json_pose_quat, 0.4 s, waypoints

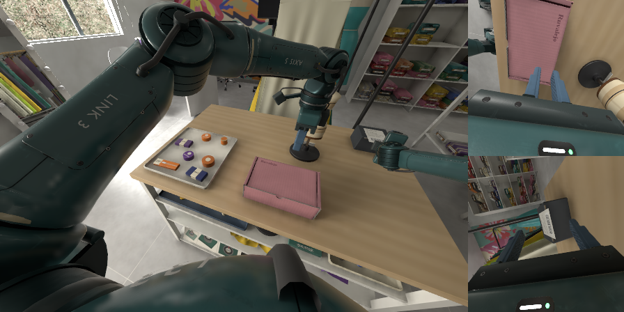R 731 -418 107, 84 -43 -34, -34 6 -94, 84. L 521 -61 192, -1 1 -100, 99 -13 -1, 20. Base. Head 16 42. Camera 110 22 482, 71 20 -67, 27 -96 0
{"right": {"position": [0.731, -0.418, 0.107], "rotation": [0.277, -0.461, 0.675, -0.506], "gripper": 0.084}, "left": {"position": [0.521, -0.061, 0.192], "rotation": [0.010, -0.751, -0.660, 0.000], "gripper": 0.020}, "base": [0.000, 0.000, 0.000], "head": [0.277, 0.738]}

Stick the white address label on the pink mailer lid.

{"base": [-0.002, -0.009, 0.039]}
